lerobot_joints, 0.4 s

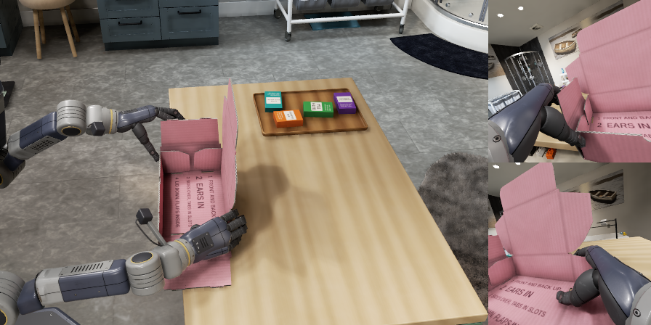R joints 25 21 -19 79 77 -47 -20, 609 -110 890, 30 81 -50, 90 -6 43, 62, tips 16 10 125, 21 86 125, 3 88 125, -12 90 122, -27 79 111. L joints -16 3 -7 122 -35 -58 51, 513 126 954, 65 -13 -75, -73 -40 -56, 88, tips 15 4 125, 21 -100 126, 4 -98 126, -12 -97 122, -28 -97 106. Torso joints 533. Base. Camera 524 -1054 1783, 12 79 -61, 99 -14 1
{"right_j1.pos": 24.5, "right_j2.pos": 20.9, "right_j3.pos": -19.1, "right_j4.pos": 79.5, "right_j5.pos": 76.5, "right_j6.pos": -46.7, "right_j7.pos": -20.1, "right_grip.pos": 65, "right_thumb_x.pos": 16.2, "right_thumb_y.pos": 10.5, "right_thumb_z.pos": 124.7, "right_index_x.pos": 20.5, "right_index_y.pos": 86.4, "right_index_z.pos": 125.3, "right_middle_x.pos": 3.4, "right_middle_y.pos": 88.5, "right_middle_z.pos": 125.0, "right_ring_x.pos": -12.5, "right_ring_y.pos": 89.6, "right_ring_z.pos": 121.7, "right_little_x.pos": -27.3, "right_little_y.pos": 79.2, "right_little_z.pos": 111.1, "left_j1.pos": -15.8, "left_j2.pos": 3.0, "left_j3.pos": -6.7, "left_j4.pos": 121.9, "left_j5.pos": -34.9, "left_j6.pos": -57.8, "left_j7.pos": 51.0, "left_grip.pos": 91, "left_thumb_x.pos": 14.5, "left_thumb_y.pos": 3.8, "left_thumb_z.pos": 125.3, "left_index_x.pos": 21.0, "left_index_y.pos": -99.8, "left_index_z.pos": 126.1, "left_middle_x.pos": 4.2, "left_middle_y.pos": -98.2, "left_middle_z.pos": 125.9, "left_ring_x.pos": -12.4, "left_ring_y.pos": -96.6, "left_ring_z.pos": 121.9, "left_little_x.pos": -27.8, "left_little_y.pos": -97.2, "left_little_z.pos": 106.0, "t1.pos": 532.9, "forward.pos": 0.0, "left.pos": 0.0, "turn_left.pos": 0.0}

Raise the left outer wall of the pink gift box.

{"right_j1.pos": 24.1, "right_j2.pos": 20.4, "right_j3.pos": -19.2, "right_j4.pos": 78.1, "right_j5.pos": 77.3, "right_j6.pos": -46.1, "right_j7.pos": -22.3, "right_grip.pos": 76, "right_thumb_x.pos": 1.2, "right_thumb_y.pos": -1.6, "right_thumb_z.pos": 121.7, "right_index_x.pos": 20.7, "right_index_y.pos": 84.4, "right_index_z.pos": 126.0, "right_middle_x.pos": 3.4, "right_middle_y.pos": 88.7, "right_middle_z.pos": 125.0, "right_ring_x.pos": -12.4, "right_ring_y.pos": 89.4, "right_ring_z.pos": 121.7, "right_little_x.pos": -26.8, "right_little_y.pos": 79.0, "right_little_z.pos": 111.2, "left_j1.pos": -15.2, "left_j2.pos": -1.1, "left_j3.pos": -6.3, "left_j4.pos": 121.7, "left_j5.pos": -35.6, "left_j6.pos": -48.5, "left_j7.pos": 49.9, "left_grip.pos": 84, "left_thumb_x.pos": 14.6, "left_thumb_y.pos": -0.3, "left_thumb_z.pos": 126.1, "left_index_x.pos": 21.0, "left_index_y.pos": -98.7, "left_index_z.pos": 126.1, "left_middle_x.pos": 4.1, "left_middle_y.pos": -98.1, "left_middle_z.pos": 126.1, "left_ring_x.pos": -12.4, "left_ring_y.pos": -95.7, "left_ring_z.pos": 121.9, "left_little_x.pos": -27.8, "left_little_y.pos": -97.0, "left_little_z.pos": 106.1, "t1.pos": 532.3, "forward.pos": 0.0, "left.pos": 0.0, "turn_left.pos": 0.0}
